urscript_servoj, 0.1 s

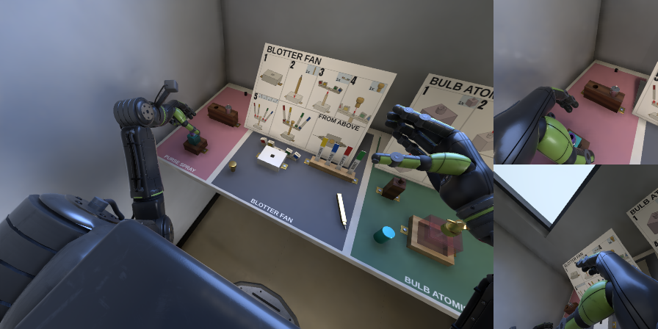R joints 17 15 -4 139 -125 61 -105, 410 -45 328, 9 100 -4, 99 -8 8, 96, tips 15 -12 123, 21 106 124, 4 106 125, -13 107 122, -28 104 102. L joints 12 16 39 117 25 -89 33, 456 448 109, 45 -38 -81, -65 -76 0, 74, tips 15 -3 124, 23 -92 125, 6 -92 125, -10 -40 66, -21 -39 60. Torso joints 415. Base. Camera 86 38 557, 54 30 -79, 49 -87 0
servoj([0.2967, 0.2699, -0.0768, 2.4205, -2.1890, 1.0686, -1.8243]) # right
rq_move(0) # right
set_thumb([0.015, -0.012, 0.123]) # right
set_index([0.021, 0.106, 0.124]) # right
set_middle([0.004, 0.106, 0.125]) # right
set_ring([-0.013, 0.107, 0.122]) # right
set_little([-0.028, 0.104, 0.102]) # right
servoj([0.2156, 0.2790, 0.6775, 2.0368, 0.4398, -1.5600, 0.5823]) # left
rq_move(59) # left
set_thumb([0.015, -0.003, 0.124]) # left
set_index([0.023, -0.092, 0.125]) # left
set_middle([0.006, -0.092, 0.125]) # left
set_ring([-0.010, -0.040, 0.066]) # left
set_little([-0.021, -0.039, 0.060]) # left
set_torso([0.415])
set_base([0.000, 0.000, 0.0000])

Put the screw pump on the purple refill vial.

servoj([0.3790, 0.3947, 0.4366, 1.8804, 0.3472, -1.6263, 0.5486]) # left
rq_move(118) # left
set_thumb([0.015, -0.016, 0.124]) # left
set_index([0.024, -0.080, 0.125]) # left
set_middle([0.006, -0.080, 0.125]) # left
